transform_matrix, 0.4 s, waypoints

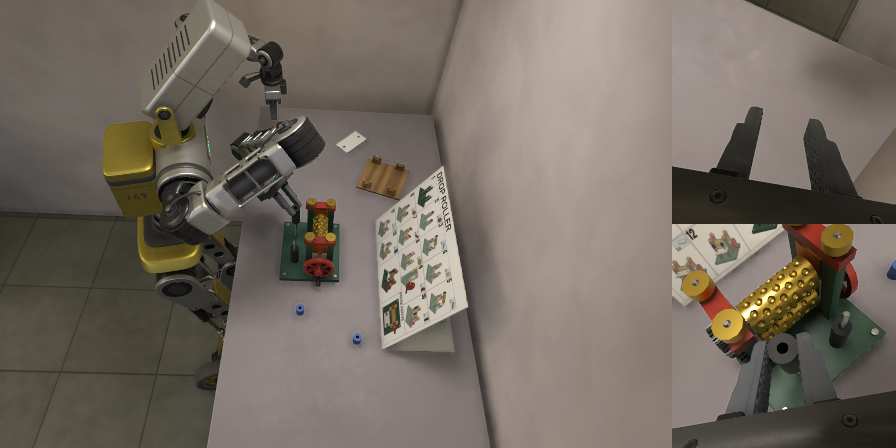R 307 -92 161, 51 -50 -71, -70 -71 0, 22. L 319 321 152, 0 0 -100, 9 100 0, 36. Base. Camera 167 -875 1166, 19 56 -80, 97 -24 6
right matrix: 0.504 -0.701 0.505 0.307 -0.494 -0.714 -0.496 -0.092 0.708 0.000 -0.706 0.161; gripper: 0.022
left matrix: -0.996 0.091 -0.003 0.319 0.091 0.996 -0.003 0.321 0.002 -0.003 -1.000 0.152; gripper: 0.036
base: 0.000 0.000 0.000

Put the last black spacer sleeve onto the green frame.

right matrix: 0.504 -0.701 0.505 0.307 -0.495 -0.714 -0.496 -0.092 0.708 0.000 -0.706 0.137; gripper: 0.000
left matrix: -0.996 0.092 -0.002 0.319 0.092 0.996 -0.004 0.321 0.002 -0.004 -1.000 0.152
